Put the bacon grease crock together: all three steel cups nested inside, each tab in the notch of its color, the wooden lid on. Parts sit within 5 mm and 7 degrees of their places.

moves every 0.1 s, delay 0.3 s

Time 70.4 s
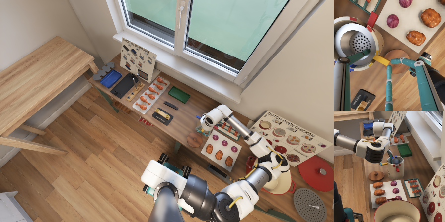C564 R563752331500600500448500415050t500430703i510506697m489506697e625676268

hold
Rt500497499
hold
Rt500499500
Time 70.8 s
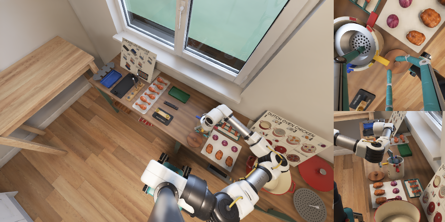C564 R563752331500600499448499415084t500413700i525515699m474515699e625676268

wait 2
R498488500t500506500i499499500m501500500
R498477499t500512500
R497469499t500512500
R495469497500498500500t500512500
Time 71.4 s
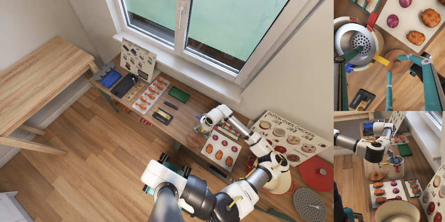C564 R563752331500600499448499415091t500411700i529517699m471517699e625676268

R489476492500493500500t500512500
R482488487500487500500t500512500
R476507481500479500500t500512500
R476525480500474500500t500512500
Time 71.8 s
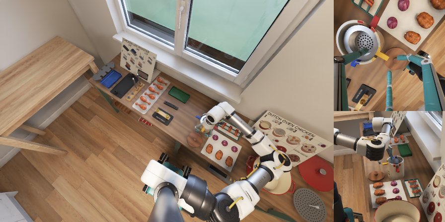C564 R562742330500600500449500414079t500427700i528516699m472517699e626673269

R480541482500474500500t500512500
R486548487500478500500t500512500
R492544492500486500500t500512500
R496535496500492500500t500512500
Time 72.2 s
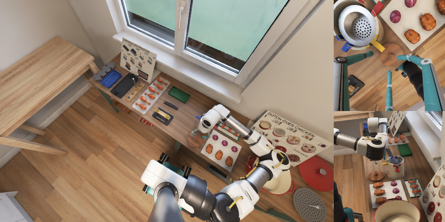C564 R555746324500600500472500404068t500444700i528516699m472517699e625673270

R498521498t500512500
Rt500502500i496498500m504497500
Rt500510497i485491496m516491496
Rt500504500i501501500m499500500
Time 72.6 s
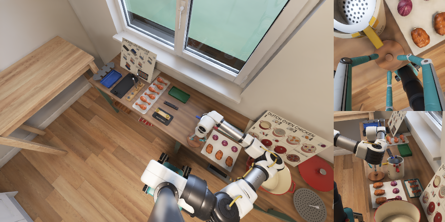C564 R553761322500600499489499401058t500460700i528516699m472517699e623680269

Rt500509499i496498499m505497499
R499500500t500499501i509505502m491505502
R499507500i505503501
R499515500t500497501
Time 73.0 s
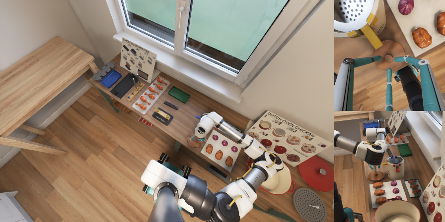C564 R553762322500600500489500401042t500468699i522513698m478513698e623682269

R499520500
R499521500
R498518499e500505497
R498515499
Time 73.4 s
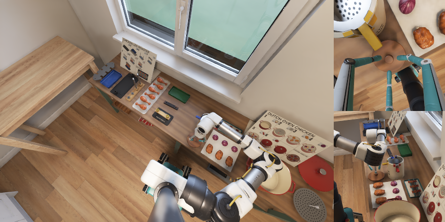C564 R553766322500600500489500401051t500468699i528516699m473516699e623683269

R499509500
R499504500
R499500500501500500500
hold
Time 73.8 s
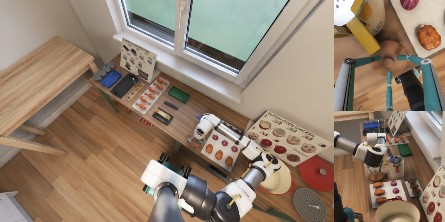C564 R553772322500600500489500401051t500467699i528516699m472516699e622685268

hold
Rt500503500i498499500m502499500
Rt500508500i493496500m507496500
Rt500512500i490494500m510495500
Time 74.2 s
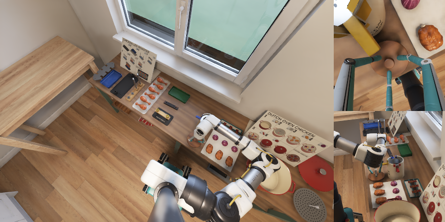C564 R553773322500600500489500401051t500467699i528516699m472516699e622685268

Rt500512500i490494500m510495500
Rt500503499i497498499m503498499
Rt500510496i487492495m513492495
Rt500521492i474485489m525485489
Rt500528489i467481484m533480484
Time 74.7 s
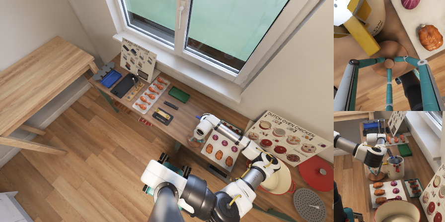C564 R553773322500600500489500401029t500479700i518511699m482511699e622685268

R498497499t500526490i468481485
R498489499m532481485
R497478497
R495461493m532480485
R492448487
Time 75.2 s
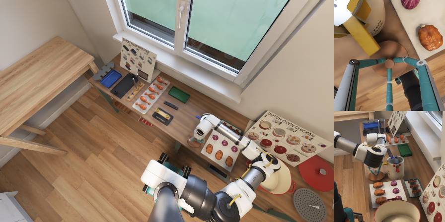C564 R553772322500600500489500401024t500482698i516510698m484510698e622685268

R490439483
R491438484
R499442495
R509448510
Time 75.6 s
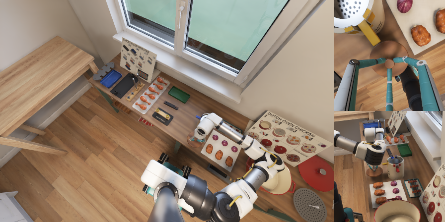C564 R551759319500600501489501401024t500482698i516510698m484510698e623681268

R520458528
R529466541
R535476550e502482504
R537483553e499485507
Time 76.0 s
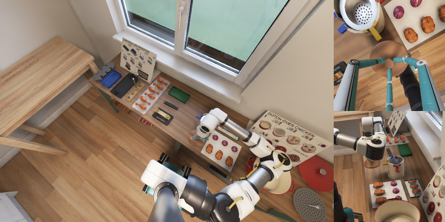C564 R552740319500600501489501401024t500482698i516510698m484510698e626672270

R538491555e497490509
R537497554e494494512
R532503545e494498511
R525506534e495500508
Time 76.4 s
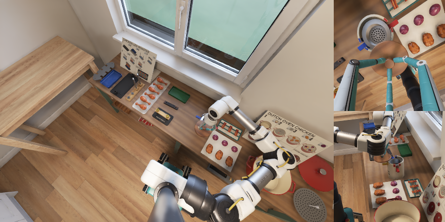C564 R564732336500600500489500401024t500482698i516510698m484510698e626666272

R514505520
hold
hold
Rt500524491i468480484
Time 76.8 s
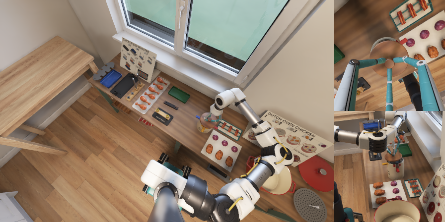C564 R575733351500600499489499401024t500482698i516510698m484510698e623664276

hold
R499499500
R499503500
R498508500499500500500
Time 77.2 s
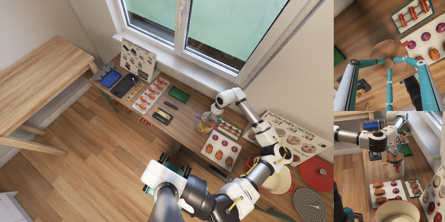C564 R576734352500600500489500401024t500482698i516509698m484510698e623664276

R498511500
R498511500
R498511500
R498509499
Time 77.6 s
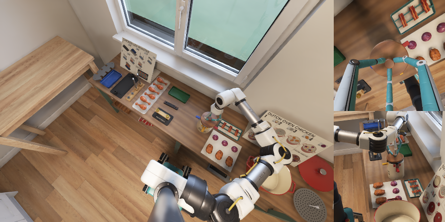C564 R576735352500600500489500401024t500482698i516509698m484510698e623665277

R499506499m531479484
hold
hold
R499501500t500518494i476485489m524484489
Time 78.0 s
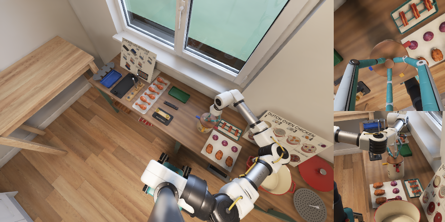C564 R576740352500600499489499401024t500482698i516509698m484510698e622667277

Rt500506498i492495497m508494497
Rt500499500i501500500m499500500
Rt500499500i501501500m499501500
Rt500499500i501501500m499501500
Rt500498500i501501500m499501500
Rt500494500i505503500m495502500
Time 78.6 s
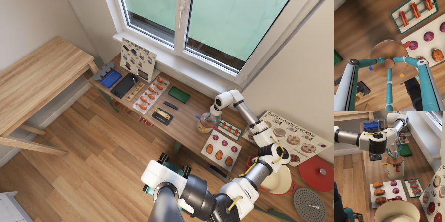C564 R576740352500600499489499401028t500480698i517510698m483511698e622667277

Rt500489501i509505501m490505501
Rm492504501
Rt500495501
R498496499
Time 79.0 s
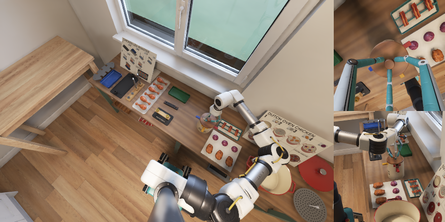C564 R576740352500600499489499401037t500475698i521513698m479513698e622668277

R498485498i501500500
R497470496
R494454490
R490445483
